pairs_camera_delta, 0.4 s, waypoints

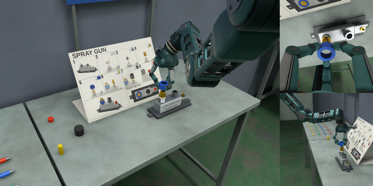R 103 -39 1000, -4 84 53, 99 10 -8, 36, tips 0 -25 152, 22 12 152, -24 14 152. Base. Camera 1498, 4 -84 -54

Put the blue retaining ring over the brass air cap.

position x=-3 y=+2 z=+3 grip=-15 thumb thumb_x=+0 thumb_y=+10 thumb_z=-4 index index_x=-13 index_y=-7 index_z=-6 middle middle_x=+13 middle_y=-7 middle_z=-5 | base forward=+0 left=+0 turn_left=+0.0
